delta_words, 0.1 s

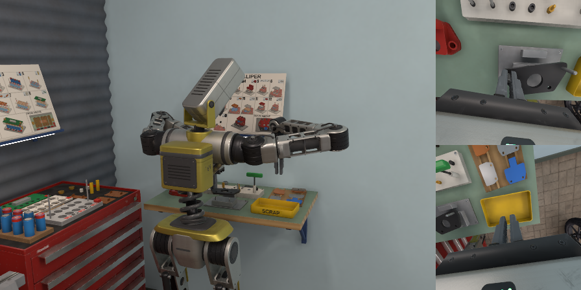R 257 470 1743, 5 99 13, 93 0 -37, 9. L -29 568 1868, 7 99 12, 85 0 -53, 6. Base. Camera 651, 0 20 98, 100 1 0

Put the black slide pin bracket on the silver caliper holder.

R right 0 tipaway 0 open 1 L right 5 down 6 away 2 cw 8 close 6 B500500500
